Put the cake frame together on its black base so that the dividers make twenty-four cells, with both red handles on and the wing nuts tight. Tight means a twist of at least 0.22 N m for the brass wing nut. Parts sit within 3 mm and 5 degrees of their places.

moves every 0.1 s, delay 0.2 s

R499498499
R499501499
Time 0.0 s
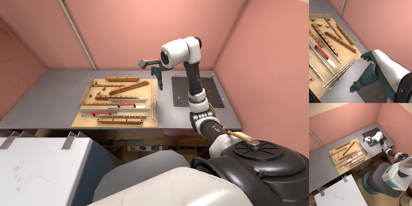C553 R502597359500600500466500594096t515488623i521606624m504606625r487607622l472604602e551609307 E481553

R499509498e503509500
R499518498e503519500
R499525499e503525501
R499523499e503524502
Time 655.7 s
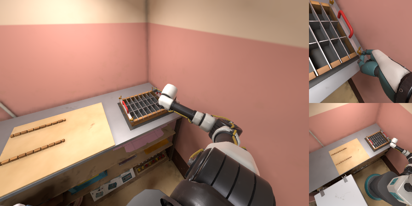C540 R527636394493599488550514586000t533578594i527611621m505540564r490537559l478538555e572596318 E455538

R490499505
R491499507i503499500
R494499509i504500500
R497499511
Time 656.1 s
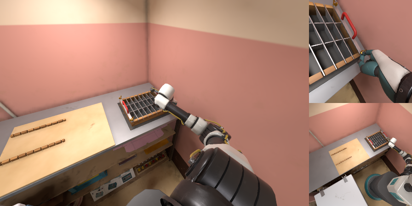C540 R523636395493599488550514585000t533578594i526606622m505540564r490537559l478538555e564604318 E455538

R500499511i503503499
R503499510
R506499508i502505499
R509498505i501505498
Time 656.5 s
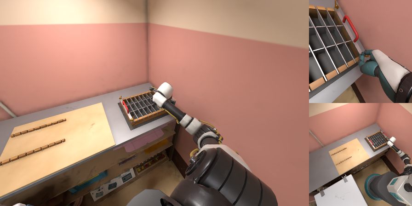C540 R522636399493599488550514586000t533578594i529604623m505540564r490537559l478538555e558607319 E455538

R510498503i500506498
R511498500
R511498497i499507498
R510498494i498506498
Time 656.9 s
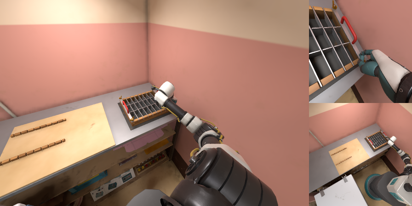C540 R525636402493599488549514586000t533578594i531606622m505540564r490537559l478538555e560605320 E455538

R509498492i498505498
R507498489i497504498
R504498488i496502499
R500498487i496500500
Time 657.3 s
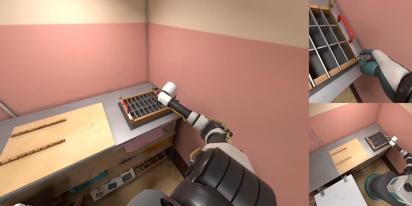C540 R529636400493599488549514586000t533578594i532613620m505540564r490537559l478538555e568600319 E455538

R497498487
R494499489i497498501
R492499491i497494503
R489499493i498492503
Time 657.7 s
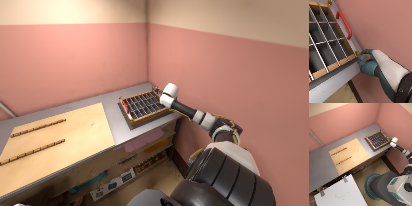C540 R529636396494599488549513586000t533578594i529617618m505540564r490537559l478538555e573594318 E455538

R488499496i499491504
R488499499i500491504
R488499503i501494502
R488499505i504493502
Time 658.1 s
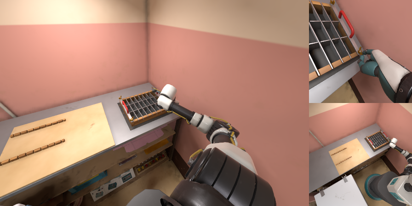C540 R526637394494599488550513585000t533578594i525614619m505540564r490537559l478538555e570599318 E455538

R491499508
R493499509i505496501
R496499510i504498501
R500499510i504499500
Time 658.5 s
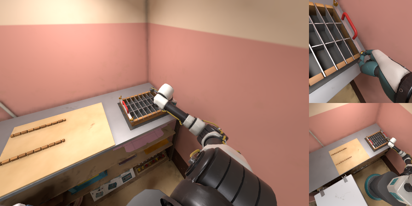C540 R523637396493599488550514585000t533578594i525606622m505540564r490537559l478538555e562605318 E455538

R503499510i504502500
R507499508i503503499
R509499506i502504499
R510499503i501505499
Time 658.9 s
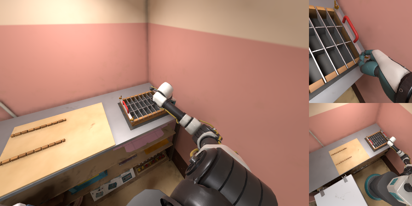C540 R523637400493599488550514586000t533578594i529602624m505540564r490537559l478538555e558607319 E455538

R510498499i500506498
R510498496i500507498
R508498495i499507498
Ri498507497
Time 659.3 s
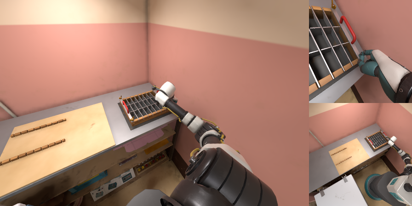C540 R526637402493599488549513586000t533578594i532604623m505540564r490537559l478538555e562604320 E455538

Ri498506498
R501498498i497505498
Ri496502499
Ri495499500
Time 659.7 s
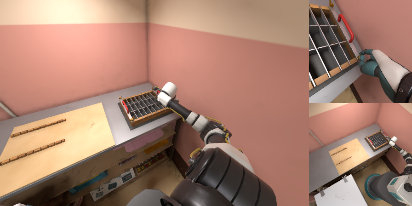C540 R528637401493599488549514586000t533578594i533612620m505540564r490537559l478538555e566601319 E455538

R502498495i494498501
R504498492i495499501
R504498490
R502498489i498497501
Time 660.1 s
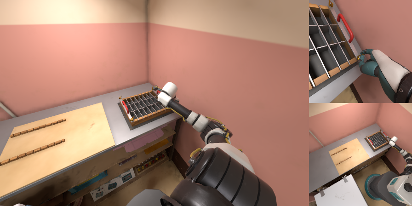C540 R528637400493599488549514586000t533578594i529615619m505540564r490537559l478538555e567600319 E455538

R499498488i499494502
R496498489
R493498490i500495502
R491498493
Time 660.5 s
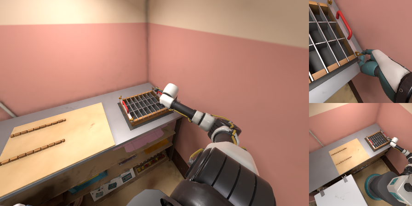C540 R529637397494599488550513586000t533578594i527615619m505540564r490537559l478538555e573595318 E455538

R490498495i501495502
R489498498i501494503
R489499501i502494503
R489499503i502493503
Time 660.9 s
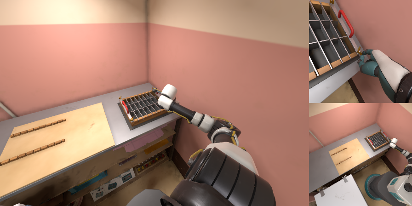C540 R527637394493599488550514585000t533578594i526613620m505540564r490537559l478538555e571598318 E455538

hold
R496498501i503496501
Ri504497501
Ri504498500
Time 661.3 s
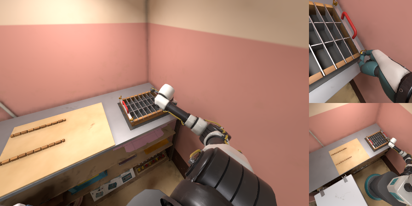C540 R523637395493599488550514585000t533578594i526607623m505540564r490537559l478538555e565604318 E455538

Ri504499500
Ri504503498
Ri503502499
R498499501i503503499
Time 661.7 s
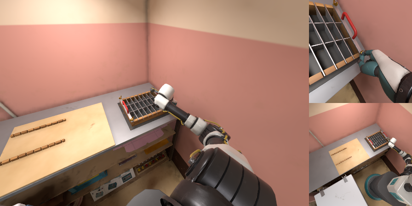C540 R523637395493599488550514585000t533578594i528603623m505540564r490537559l478538555e565604318 E455538

R496498504i502505498
R495498507i502506498
R495498509
R498499509i501506498
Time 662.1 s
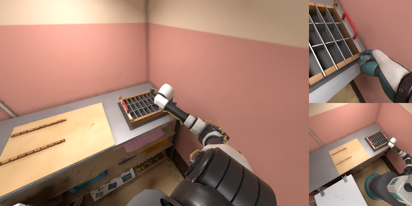C540 R523637395493599488550514586000t533578594i530605623m505540564r490537559l478538555e563605318 E455538

R501499509
R505498509i501506498
R507498507
R509498505i500507497
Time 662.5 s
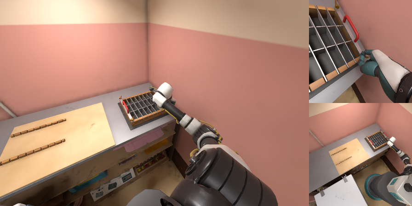C540 R522637399493599488550514586000t533578594i530607622m505540564r490537559l478538555e558607319 E455538

R510498502i499506498
R511498500
R512498497i498507497
R511498496
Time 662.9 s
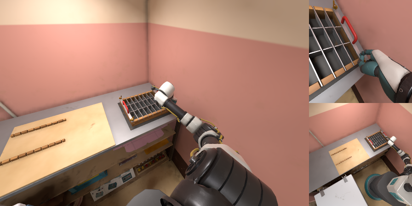C540 R525637402493599488549514586000t533578594i531608622m505540564r490537559l478538555e560605320 E455538

Ri497507497
R505498497i495507498
Ri493506498
hold
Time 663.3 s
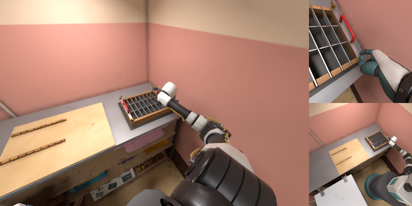C540 R527637401493599488548514587000t533578594i534610621m505540564r490537559l478538555e566601319 E455538

Ri492505498
R499498501i491504499
R494497503i490503499
R494493502
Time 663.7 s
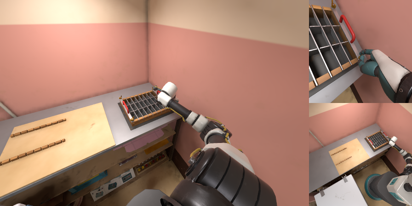C540 R527637401493599488548514587000t533578594i534612621m505540564r490537559l478538555e566601319 E455538

R498487500i495502498
R501482497
R502479494i497501499
R504478488i500499501
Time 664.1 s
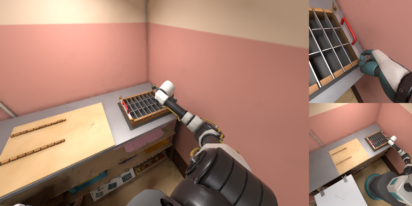C540 R525635402493599488549514586000t533578594i526612620m505540564r490537559l478538555e560604320 E455538

R506477483i504497502
R506478481i505497502
R506481484500500500500
R502488489e531428506
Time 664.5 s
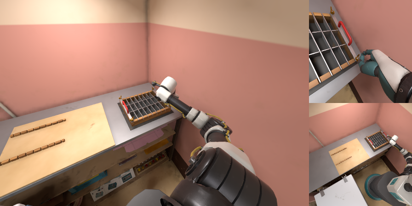C540 R526627398494599488550513586000t533578594i525612620m505540564r490537559l478538555e568596321 E455538

R499494494e514454505
hold
hold
hold
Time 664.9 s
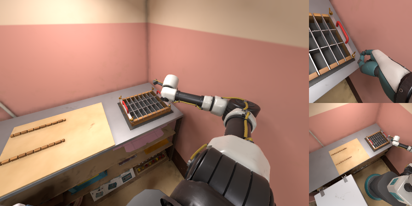C540 R527622394494599489550513586000t533578594i529610622m505540564r490537559l478538555e580571324 E455538

R491498497500492500500e497516498
R481497495500484500500e493530496
R475497493500480500500
R475498494500480500500
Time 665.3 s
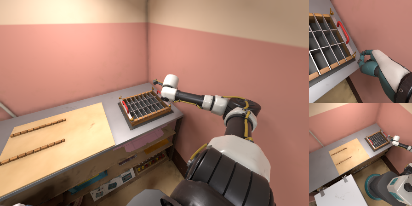C540 R527622394494599488547513587000t533578594i529610622m505540564r490537559l478538555e580573323 E455538

R476498493500480500500
R476498493500481500500
R476498491500481500500
R475499490500480501500
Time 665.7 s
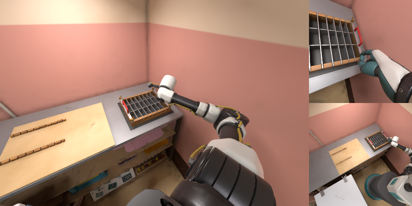C540 R517622391498599486520514597000t533578594i529610622m505540564r490537559l478538555e576585322 E455538

R476499489500480500500
R477499489500481500500
R476498488500480500500
R477498487500480501500
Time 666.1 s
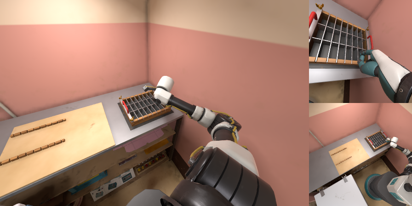C540 R508622388501599486493514599000t533578594i529610622m505540564r490537559l478538555e571593321 E455538

R477499485500481501500
R479499484500481500500
R479499484500480500500
R479498484500480500500
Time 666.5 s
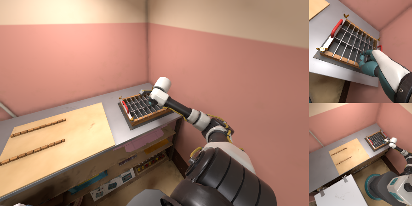C540 R499622382505599487466514593000t533578594i529610622m505540564r490537559l478538555e567598321 E455538

R479498482500481500500
R480498482500481500500
R482498481500480500500
R482499480500480500500
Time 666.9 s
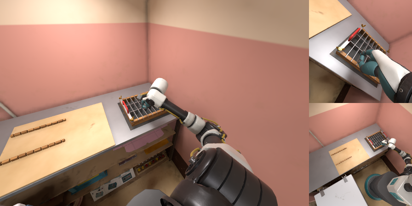C540 R491622376508599489441514580000t533578594i529610622m505540564r490537559l478538555e561604320 E455538

R483500480500481500500
R484503481499482501500
R488515486499487500500
R493525492500492500500
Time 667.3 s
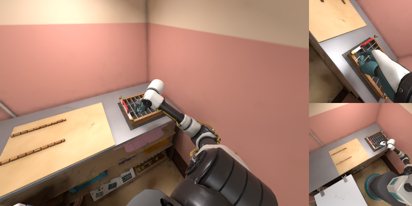C540 R484622369511599492422514561000t533578594i529610622m505540564r490537559l478538555e556608319 E455538

R497520496
hold
R500499499
hold
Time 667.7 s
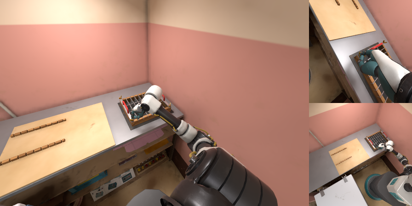C540 R481629365512599493414514549000t533578594i529610622m505540564r490537559l478538555e554614315 E455538

hold
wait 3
R499504500
R498510501
R499513501
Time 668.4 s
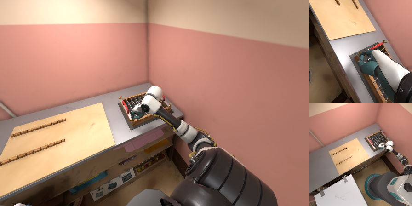C540 R481630365512599493414514549000t533578594i529610622m505540564r490537559l478538555e554614315 E455538

R498511500
R495507499
R491503499
R488500500
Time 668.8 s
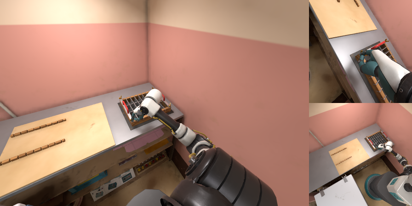C540 R480635366512599493414514549000t533578594i529610622m505540564r490537559l478538555e552616312 E455538

R488499502
R490499504i501502499
R491498506
R493498508
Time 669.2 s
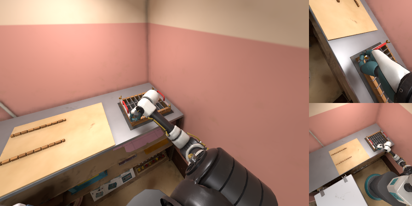C540 R477636366512599493414514550000t533578594i528605623m505540564r490537559l478538555e544620311 E455538

R496498510i500506498
R499499511i500507497
R502499511500501500500i499507497
R505498509i498507497
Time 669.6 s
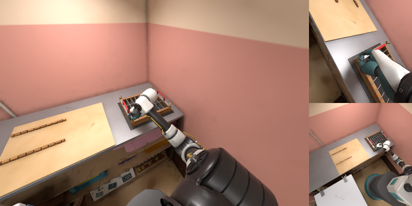C540 R475636370512599493414514549000t533578594i530606623m505540564r490537559l478538555e540621312 E455538

R508498507
R510498505i497503499
R511498502i497502499
R511498499
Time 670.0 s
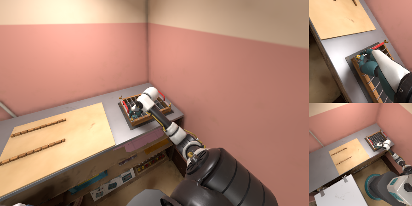C540 R477636373512599493414514549000t533578594i530614619m505540564r490537559l478538555e541619314 E455538

R510498496
R509498493i499498501
R507498491i499496502
R504498489i500495503
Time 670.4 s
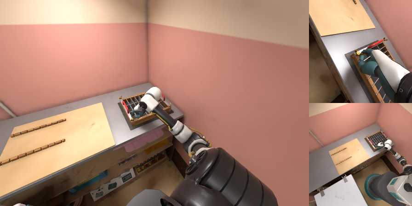C540 R481636373512599493414514550000t533578594i528618617m505540564r490537559l478538555e548616314 E455538

R501498488i501494503
R498499487i501493503
R496499487i502492503
R493499487i505492503
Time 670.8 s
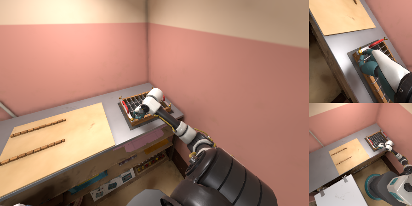C540 R482636369512599493415514550000t533578594i525616619m505540564r490537559l478538555e553615313 E455538

R490499489i507492503
R488500491i509492503
R487500495
R487499499i506501500
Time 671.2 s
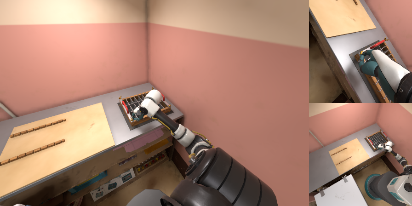C540 R480635366511599493415513551000t533578594i524606622m505540564r490537559l478538555e551617311 E455538

R489499503i504502500
R491499506i503505499
R492499508i502507498
R495499509i502508497
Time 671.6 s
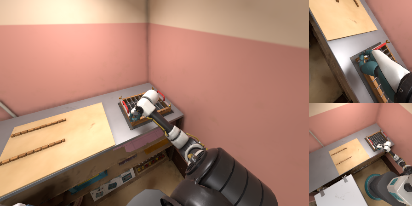C540 R476636367512599493415514550000t533578594i531601624m505540564r490537559l478538555e544621311 E455538

R497499510i501508497
R501499510i498507497
R503498509i497504498
R506498508i496505498
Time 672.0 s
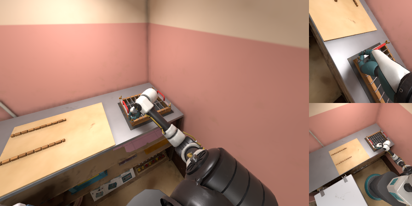C540 R475636371512599493414514549000t533578594i533607623m505540564r490537559l478538555e540620312 E455538

R508498506i498503499
R510498503i497502500
R511499500i496500500
R511498497i495498501
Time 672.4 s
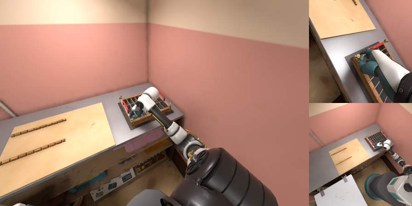C540 R478636373512599493414514549000t533578594i532613620m505540564r490537559l478538555e542618314 E455538

R510498494
R508498491i497496502
R505499489i498495502
R502499488i499494502
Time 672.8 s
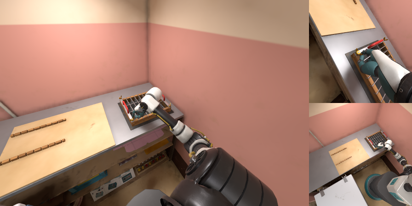C540 R481636372512599493414514550000t533578594i528616619m505540564r490537559l478538555e550616314 E455538

R499499489i500493503
R498498492i501494503
R498498494i504494503
Ri505493503
